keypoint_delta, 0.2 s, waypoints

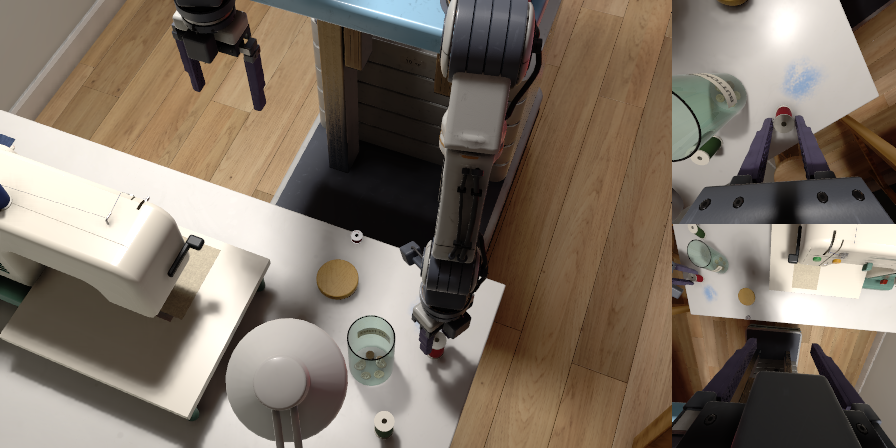R -175 780 664, 0 100 0, -92 0 39, 80. L 109 1101 437, 0 100 0, 80 0 60, 33. Camera 1150, -4 86 50, 100 4 0

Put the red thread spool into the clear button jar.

R500500500 L500500500488500491512500509
